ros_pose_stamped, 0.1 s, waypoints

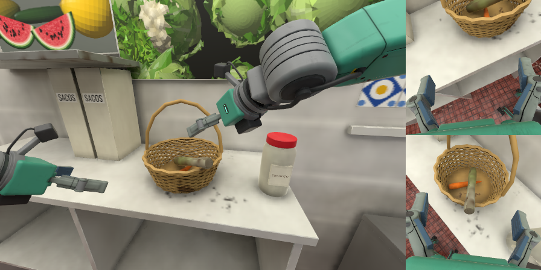R 488 -91 1424, 73 30 -61, 38 -93 0, 116. L 470 216 1320, 66 -44 -61, -55 -83 0, 116. Base. Head -8 20. Camera 135 -12 1540, 93 -13 -34, -14 -99 0
right_pose: {position: {x: 0.4883, y: -0.0913, z: 1.4244}, orientation: {x: -0.881, y: -0.173, z: -0.431, w: 0.086}}
right_gripper: {position: 0.1160}
left_pose: {position: {x: 0.4700, y: 0.2163, z: 1.3195}, orientation: {x: 0.860, y: -0.257, z: 0.421, w: 0.128}}
left_gripper: {position: 0.1158}
base: {forward: 0.0000, left: 0.0000, turn_left: 0.000}
head: {pan: -0.140, tilt: 0.348}

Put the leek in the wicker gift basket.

finished: true
